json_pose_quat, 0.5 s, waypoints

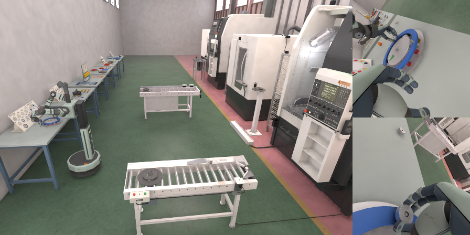R 414 -256 908, 0 0 -100, -71 -70 1, 26, tips 13 20 104, 20 60 106, 4 58 106, -8 36 46. L 427 187 970, 0 0 -100, -1 100 0, 35, tips 12 -16 104, 20 -63 105, 5 -63 105, -8 -34 55. Base. Camera -1190 3054 2307, -12 -91 -41, -99 12 1
{"right": {"position": [0.414, -0.256, 0.908], "rotation": [0.002, 0.922, -0.387, -0.002], "gripper": 0.026, "thumb": [0.013, 0.020, 0.104], "index": [0.020, 0.060, 0.106], "middle": [0.004, 0.058, 0.106], "ring": [-0.008, 0.036, 0.046]}, "left": {"position": [0.427, 0.187, 0.970], "rotation": [0.002, 0.003, -1.000, 0.001], "gripper": 0.035, "thumb": [0.012, -0.016, 0.104], "index": [0.020, -0.063, 0.105], "middle": [0.005, -0.063, 0.105], "ring": [-0.008, -0.034, 0.055]}, "base": [0.000, 0.000, 0.000]}

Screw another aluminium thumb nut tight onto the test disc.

{"right": {"position": [0.414, -0.258, 0.906], "rotation": [0.002, 0.998, 0.063, 0.002], "gripper": 0.036, "thumb": [0.012, 0.015, 0.105], "index": [0.020, 0.063, 0.106], "middle": [0.005, 0.064, 0.106], "ring": [-0.008, 0.034, 0.054]}, "left": {"position": [0.426, 0.187, 0.970], "rotation": [0.002, 0.003, -1.000, 0.000], "thumb": [0.012, -0.015, 0.104], "index": [0.020, -0.063, 0.106], "middle": [0.005, -0.063, 0.106], "ring": [-0.008, -0.034, 0.056]}, "base": [0.000, -0.001, 0.000]}
